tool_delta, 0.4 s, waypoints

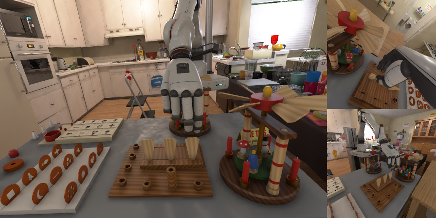R 66 222 441, 1 100 1, -8 1 -100, 20, tips 21 46 177, 34 87 178, 9 87 178, -14 57 94, -30 55 85. Base. Camera 371, -3 35 94, 100 8 0

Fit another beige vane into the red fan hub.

R500502543499499499499t500499500i500500500r500500500l500500500 B500500500
